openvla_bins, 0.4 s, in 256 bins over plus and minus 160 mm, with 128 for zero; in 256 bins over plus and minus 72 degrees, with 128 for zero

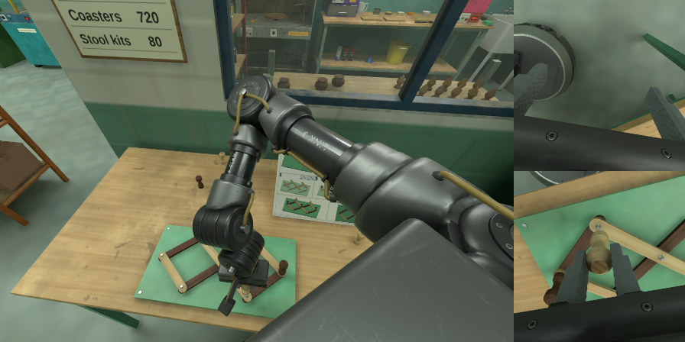R -30 299 580, 0 69 72, -99 -10 9, 25. L -530 474 386, 0 69 72, -63 -56 54, 110. Base. Camera 769, 0 -69 -72

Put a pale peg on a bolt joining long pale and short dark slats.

129 138 136 128 128 128 0 128 128 128 128 128 128 255 128 128 128
